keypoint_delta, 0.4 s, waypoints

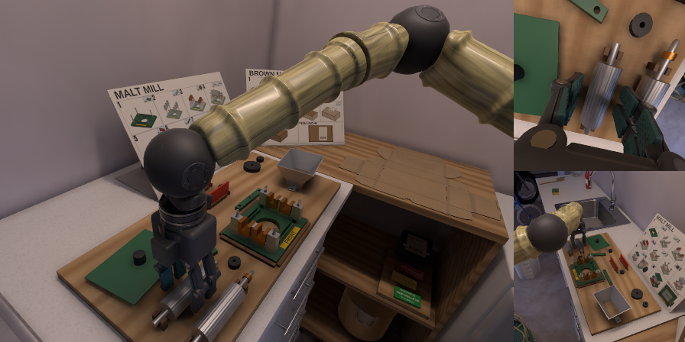R -80 401 302, 1 100 0, 85 -1 -52, 56. Base. Camera 1363, 4 50 87, 100 -9 0

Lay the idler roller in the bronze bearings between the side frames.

R500507500500499500500500500 B500500500
